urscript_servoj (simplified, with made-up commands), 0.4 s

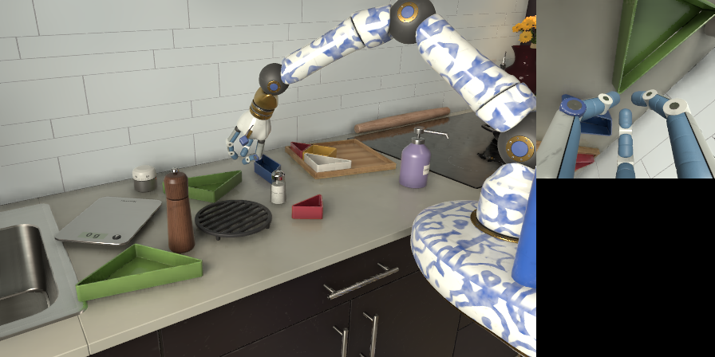R joints -9 47 30 80 -48 36 46, 665 283 90, 47 13 -88, 85 21 48, 17, tips 0 -17 146, 15 9 146, -14 8 147. Torso joints 591. Base. Camera -367 824 500, 79 -48 -38, -52 -85 -1
servoj([-0.1505, 0.8273, 0.5258, 1.3922, -0.8441, 0.6264, 0.7948])
rq_move(224)
set_thumb([0.000, -0.017, 0.146])
set_index([0.015, 0.009, 0.146])
set_middle([-0.014, 0.008, 0.147])
set_torso([0.591])
set_base([0.000, 0.000, 0.0000])

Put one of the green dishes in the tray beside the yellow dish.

servoj([-0.2750, 0.8690, 0.5336, 1.3482, -0.9597, 0.7053, 0.7248])
rq_move(223)
set_thumb([0.000, -0.016, 0.147])
set_middle([-0.014, 0.008, 0.146])
set_base([0.000, 0.000, -0.0001])
